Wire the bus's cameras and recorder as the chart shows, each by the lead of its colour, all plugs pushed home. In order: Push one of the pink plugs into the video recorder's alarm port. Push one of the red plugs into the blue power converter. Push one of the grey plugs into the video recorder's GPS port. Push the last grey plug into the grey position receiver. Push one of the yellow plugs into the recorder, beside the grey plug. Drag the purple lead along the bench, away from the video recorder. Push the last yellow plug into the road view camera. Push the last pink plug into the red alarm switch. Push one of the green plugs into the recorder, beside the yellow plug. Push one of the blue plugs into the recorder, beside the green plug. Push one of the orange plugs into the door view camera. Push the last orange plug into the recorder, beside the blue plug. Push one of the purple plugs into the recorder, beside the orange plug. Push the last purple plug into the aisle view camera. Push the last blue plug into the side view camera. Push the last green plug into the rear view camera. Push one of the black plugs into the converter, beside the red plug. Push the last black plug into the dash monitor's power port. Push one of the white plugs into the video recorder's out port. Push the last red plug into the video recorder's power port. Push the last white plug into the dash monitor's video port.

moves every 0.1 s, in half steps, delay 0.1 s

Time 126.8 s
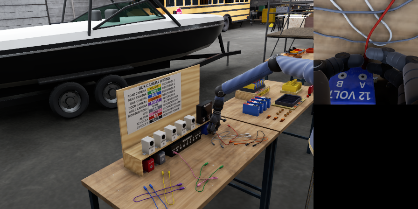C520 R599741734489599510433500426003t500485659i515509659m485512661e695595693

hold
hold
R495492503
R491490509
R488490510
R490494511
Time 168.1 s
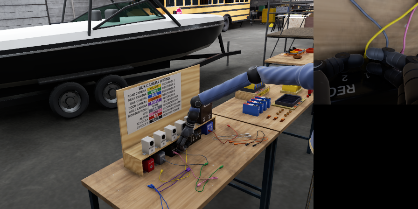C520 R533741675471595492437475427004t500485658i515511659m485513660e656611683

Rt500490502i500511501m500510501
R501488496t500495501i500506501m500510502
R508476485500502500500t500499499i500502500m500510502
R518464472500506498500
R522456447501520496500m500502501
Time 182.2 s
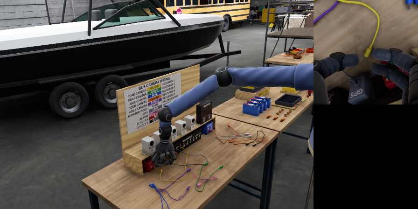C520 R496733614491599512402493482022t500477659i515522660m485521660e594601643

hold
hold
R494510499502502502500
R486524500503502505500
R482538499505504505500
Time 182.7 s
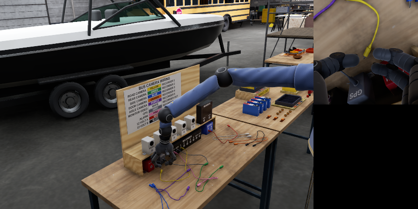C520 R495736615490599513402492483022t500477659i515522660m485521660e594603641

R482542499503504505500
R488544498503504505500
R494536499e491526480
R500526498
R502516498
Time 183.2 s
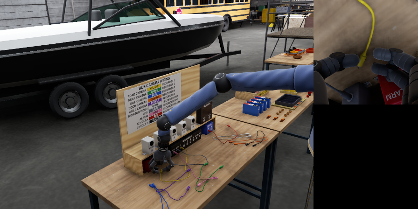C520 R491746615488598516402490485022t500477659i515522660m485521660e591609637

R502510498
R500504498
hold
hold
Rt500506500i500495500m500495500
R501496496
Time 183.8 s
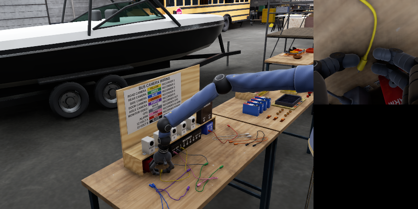C520 R491748615487598516402490485020t500479658i515521660m485520660e591610636

Rt500505500i500495500
Rt500503500i500495500m500495500
Rt500503500i500496500
Rt500501499i500498499m500498499
Rt500507496i500494497m500494497
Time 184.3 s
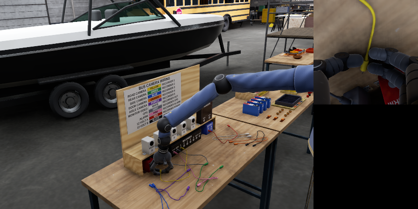C520 R491748615487598516402490485007t500485658i515514660m485514660e591610637

Rt500508496i500493497m500493497
Rt500506497i500495498m500495498
Ri500496499m500494498
Rt500504498i500497499
Rt500503498i500498499m500495498
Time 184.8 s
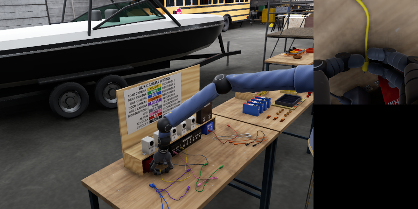C520 R491748615487598516402490485004t500486658i515511659m485514660e591610637

R502498498t500502499i500499500m500496499
hold
Rt500506497i500496498m500493497
Rt500511494i500492496m500489495
Rt500514492i500490494m500487493
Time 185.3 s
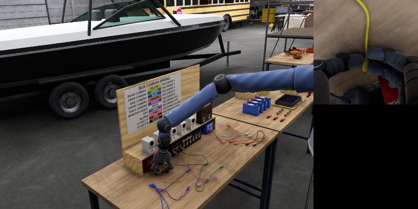C520 R491748615487598516402490485003t500486658i515510659m485514660e591611637

hold
R503492496i500491495m500486493
R505486493
R514470486t500514491i500491495
R521456479
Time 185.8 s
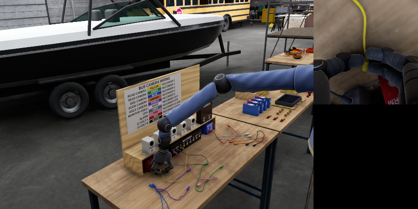C520 R492746614487598516402490485002t500487658i515508659m485514661e592609638

R524448475
R524452477e504476511
R517466484e499482504
hold
hold
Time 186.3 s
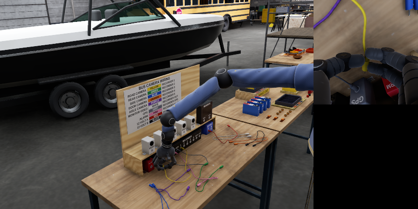C520 R497737610487598516402489485002t500487659i515508659m485514661e594603642

hold
R509482505500496500500
R522464517500490498500
R543448539502482498500
R558446555503472496500
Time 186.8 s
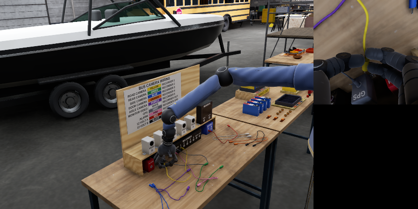C520 R501731614487598515403490478002t500487659i515508659m485514661e598599647

R571446569503466494500e563454568
R570448571503462494500e565452564
R570452573505458495500e568456561
R569454577505458493500e574460562
R569458579505458495500e578464558
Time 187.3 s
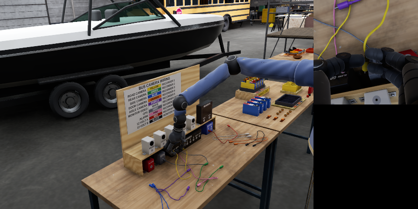C520 R518719633486598514416496446002t500487659i515508659m485514661e617586665

R565460582505460495500
R548466584505466497500
R531480577505474497500
R510492558504484499500
R493500535502494498500
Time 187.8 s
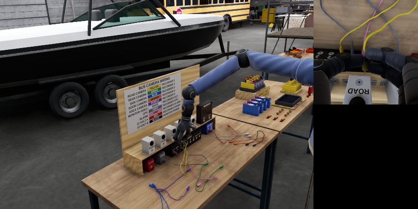C520 R529713653484598514434500425001t500487659i515508659m485514661e634581676

R492502515
hold
hold
hold
hold
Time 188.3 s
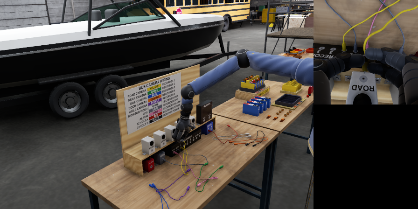C520 R528713656485598514434501425001t500487659i515508658m485514661e633581676

R495494503e491498495
R489492508
R486492510
R489496508
R489498506
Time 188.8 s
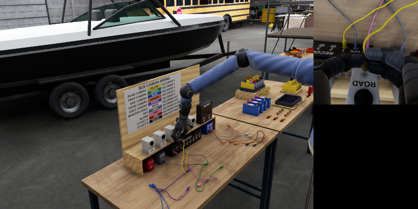C520 R525713658485598514434501425001t500487659i515508658m485514661e632580675

R491500507
R493500507
R491498505
R493496503
hold
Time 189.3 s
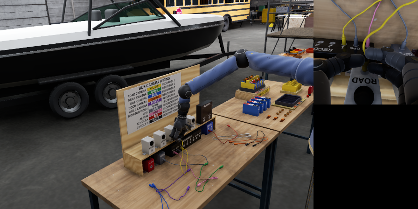C520 R523713660485598514434501425001t500487659i515508659m485514661e630581674

R498496502
hold
hold
R495496503
R491496507
R488494510
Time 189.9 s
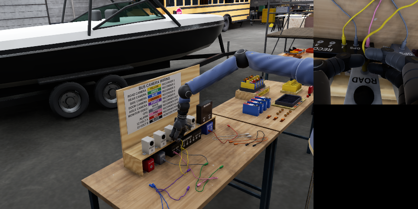C520 R523713660485598514434501425001t500487659i515508659m485514661e630581674

R486494512
R486496512
R486496512
R483496516
R482498515
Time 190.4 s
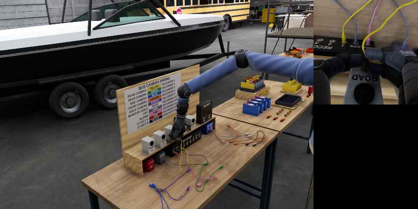C520 R522713661485598514434501425001t500487659i515507658m485514661e629582673

hold
hold
R488496510t500512492i500493497m500487493
R495496505t500504497i500502500m500495497
R498496502t500494501i500511502m500504499
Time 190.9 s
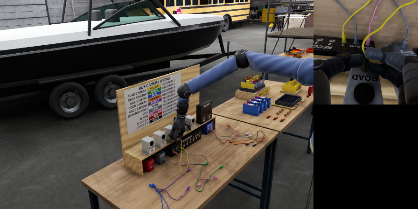C520 R522713661485598514434501425001t500487658i515508658m485514661e629582673

R500496500t500490502i500512503m500508500
R502494498t500489502i500513503m500509500
R509492491t500494499i500507501
R517480480500498500500t500499499i500503500m500505501
R525474465500494500500m500501500e511486506
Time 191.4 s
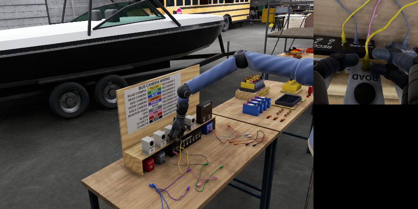C520 R522713661485598514434501425023t500476659i515522660m485522660e631581675

R535474443500486500500m500499500e517484509
R540480421498474500500e517488509
R538492405498462500500
R535506400496454497500
R531516398496448497500
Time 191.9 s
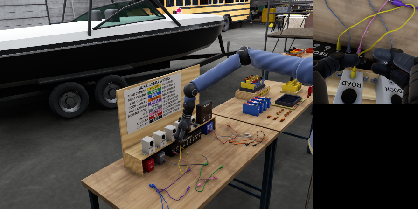C520 R531709643482598510452500412022t500477659i515522660m485522660e635578677

R527520399496444497500e489508494
R525524401496442499500e485504492
R523526402494440497500
R522528404494438497500
R520528404496438497500
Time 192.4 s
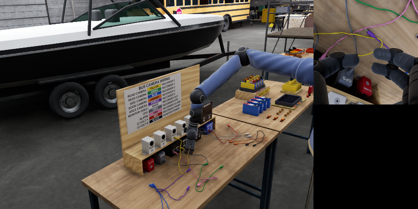C520 R537715617482598497501498400022t500477659i515522660m485522660e630579674

R520530406496440497500
R519532402496440497500e450510468
R519536402497440495500
R516534403498444498500
R517538412498452498500
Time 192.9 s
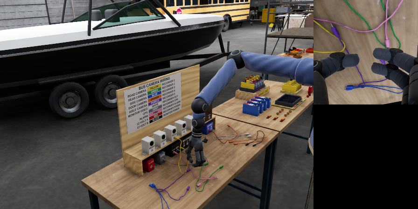C520 R542725593490599487553495415022t500477659i515522660m485522660e617582665

R515534423498460498500
R512528445498474498500
R507520467500484500500e473510480
R504512484e484504487
R503502492500498500500e496508497
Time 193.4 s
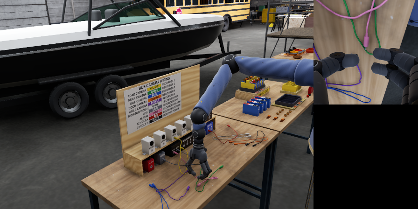C520 R545733578495599485574493433022t500477659i515522660m485522660e608586658

Re502506502
hold
R500498500
R508510503502502500500
R515522508502502502500
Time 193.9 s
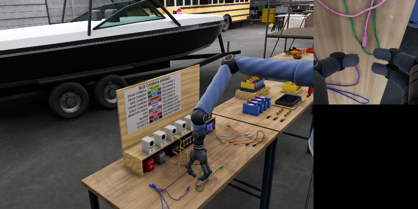C520 R545733578495599485574493433022t500477659i515522660m485522660e608586658

R521536511504504503500
R520542513503504505500e520546515
R513540508e520558513
R509536505e515548508
R504526501e508530503
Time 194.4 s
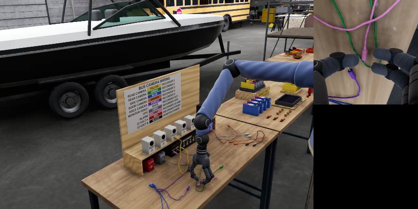C520 R549743581493599487572496431022t500477659i515522660m485522660e612596661

R502518498
R503512496
R501506496
R500500498
hold
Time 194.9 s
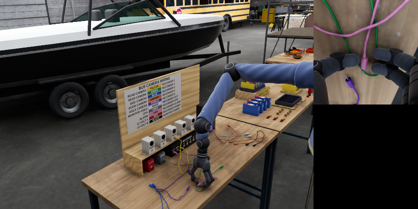C520 R549748581492599487572496431022t500477659i515522659m485522660e612599661

Ri500499501
hold
Rt500504500i500496501m500496500
R500498498t500505500i500495500m500495500
R500496498i500500501m500495500
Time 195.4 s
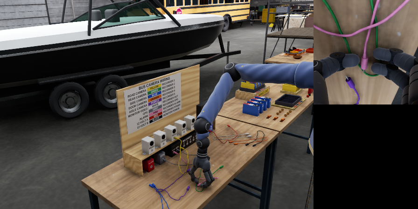C520 R549747581493599487572496431019t500479659i515521660m485520660e612599661

R500498498t500503500i500501500m500495500
Rt500503500i500502500m500496500
Rt500503500
Rt500501498i500497499m500498499
Rt500506496i500492498m500494497
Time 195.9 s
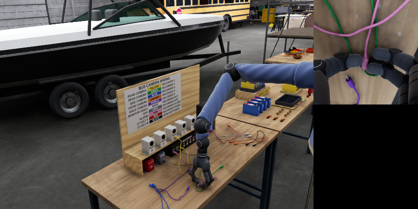C520 R549747581492599487572496431011t500484659i515521659m485514660e612599661

Rt500511493i500488496m500490495
R502498498t500512493i500489495m500489494
Rt500511494i500493497m500488494
Rt500510495i500495498m500488494
Rt500508496i500496499m500489495
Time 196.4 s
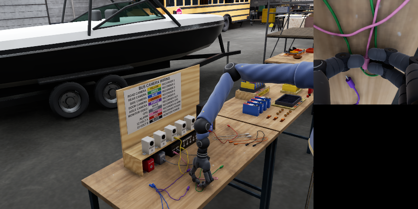C520 R549747581492599487572496431005t500486657i515513657m485514661e612599661

Rt500509495m500489494
Rt500511493i500494497m500487493
hold
R502494498t500513493i500492497m500485493
R500486498m500485492
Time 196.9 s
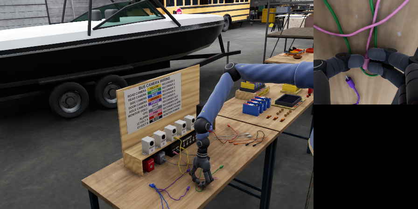C520 R549747581492599487572496431004t500486657i515512658m485514661e612599661

R501468496
R501454496
R501448496
R502456498
R500470498e502484502
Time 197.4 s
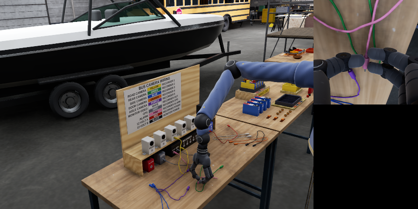C520 R549738581492599487572497431004t500487658i515512659m485514662e614593663

Re496492497
hold
hold
hold
R491486505500506500500
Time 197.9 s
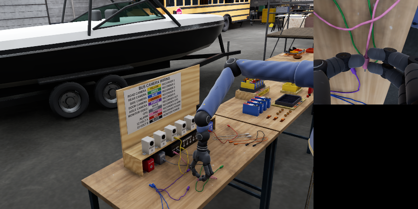C520 R549736581492599487572496431004t500487658i515512659m485514662e614592663

R476474515500514500500
R449468529502528500500
R430472538502540500500
R417476542502552500500e487498490
R417484544502558500500e482502485
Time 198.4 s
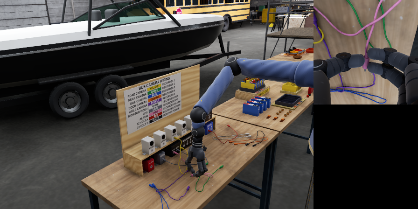C520 R537731588490599489555497416004t500487658i515512659m485514662e613590662

R417488540502562500500e475512478
R419494539504566501500e473520476
R424500535504568503500e466524469
R424506533504568503500
R424508533504568501500
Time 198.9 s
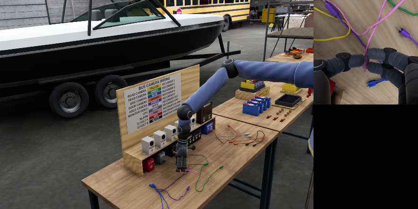C520 R516730599486599498500498400004t500487658i515512659m485514662e606594655

R427518530504568501500
R425520529504568501500
R425526531504566501500e449542436
R427530532502554500500e451542434
R435530531502540500500e453540434
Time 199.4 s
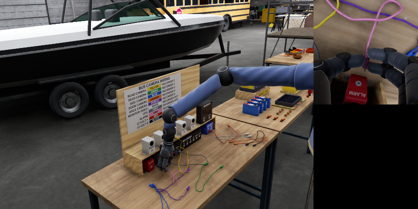C520 R496736608489599508443500418004t500487658i515512659m485514662e593604641

R454522525502522500500
R473514518502510502500
R488504510
R498498502502500502500
hold
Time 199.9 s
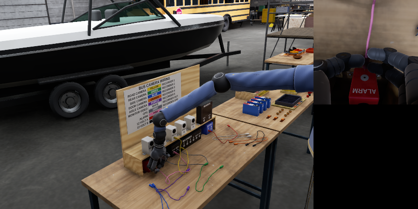C520 R486741614490599509432500427004t500487658i515512659m485514662e589608635

hold
R495496503
R491494509
R488494510
R491496509
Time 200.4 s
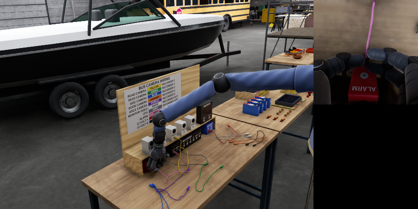C520 R485740615490599510432500427004t500487658i515512659m485514662e588608634

R493498507
R493502505
R493500507
R493498507
Rt500513492i500495498m500482491
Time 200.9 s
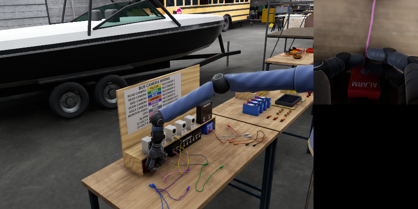C520 R482741617490599510432500427000t500489657i515507656m485516663e587608632

R498496500i500497499
Rt500507497i500496499m500492497
Ri500495499m500492497
Rt500508496
Rt500508496i500494498m500491496
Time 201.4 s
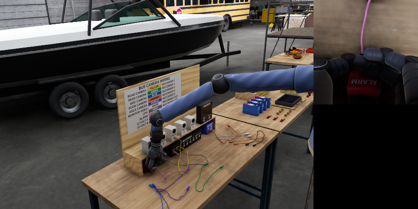C520 R482741618489599510432500427000t500495655i515506656m485504658e587608632

hold
R503494496t500505497i500497499m500495496
R505488497t500494501i500507501m500506499
R507482495t500483504i500513502m500516501
R507474491t500483505i500513503m500516502
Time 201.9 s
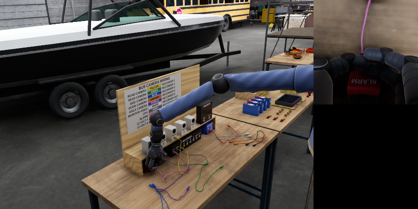C520 R482740618489599510432500427000t500492655i515509657m485507658e588607633

R508470489t500487502i500511503m500512502
R509470491
R509476493t500498499
R507482495i500501500
Rt500501500
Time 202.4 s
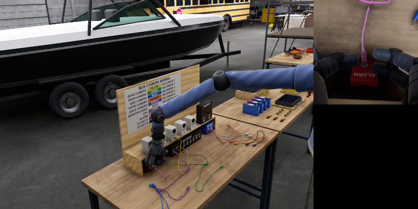C520 R484734616489599510432500427023t500476658i515522660m485522660e589604635

R503494496
hold
hold
R500508500510492512500
R499518504520486525500
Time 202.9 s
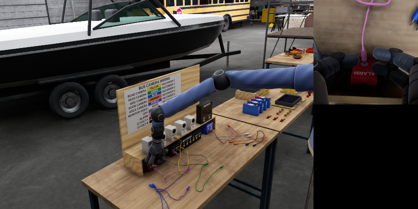C520 R483734616487598512433500426022t500477658i515522660m485522660e590604636

R501528508526482532500
R499530508525482534500e529514533
R499532504520486525500e518516517
R500528502512490516500
R500520498
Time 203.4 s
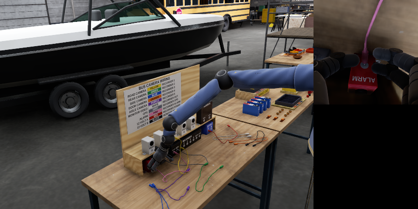C520 R482741618463589526444500417022t500477658i515522660m485522660e595607643

R502514498501498504500
R502506498
R502502498
hold
R501498496
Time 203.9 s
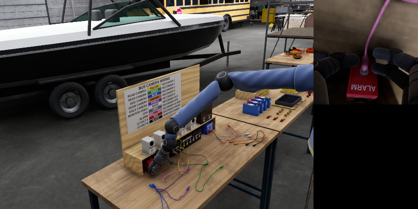C520 R482744619461588526444500417022t500477658i515522660m485522660e596608643

hold
hold
R503494496497506493500t500504500i500496500m500495500
R503490496492512489500t500505500i500495500
R499490494492510489500i500495500m500495500
R501494496497506493500t500503500i500495500m500495500
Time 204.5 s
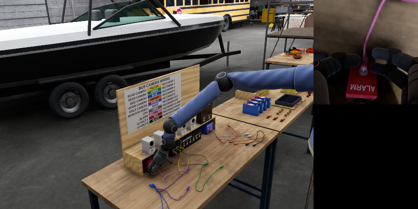C520 R482744618468592524440500420013t500482658i515517660m485517660e594609641

R500496498t500503500i500496500m500496500
Rt500503500i500497500
Rt500500499i500499499m500499499
Rt500502498i500497498m500496498
Rt500505496i500495497m500494496
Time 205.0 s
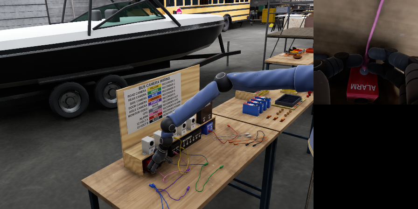C520 R482743618469592524439500421008t500483658i515514660m485514660e594609640

hold
Rt500506497i500495498m500493497
Rm500494498
Rt500507497i500495498m500493497
Rt500512494i500491496m500489495
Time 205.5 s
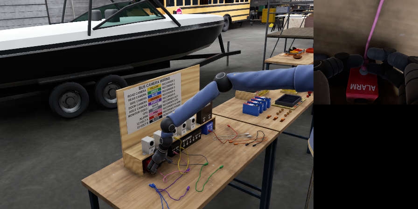C520 R482743618469592524439500421005t500485657i515512659m485512660e594609640

Rt500513493i500490495
Rm500488494
Ri500489495
R503494496
hold
R502496498498500500500
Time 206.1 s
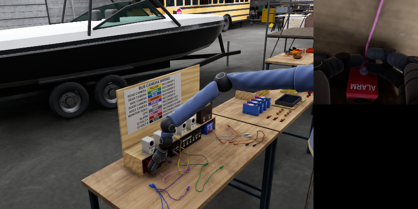C520 R482743618469592524439500421004t500486657i515511659m485512660e594609640

R502496498
hold
hold
R500494498499502496500
R501492496493506491500
